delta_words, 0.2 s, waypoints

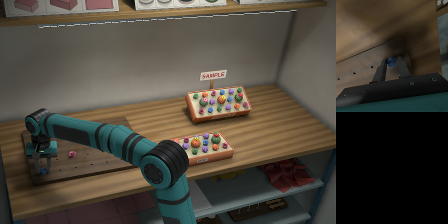R -379 1153 1312, 0 100 0, -97 0 -23, 30. Base. Camera 1190, 5 54 84, 100 -10 0

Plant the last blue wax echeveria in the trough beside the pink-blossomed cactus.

R up 10 close 3 B500500500
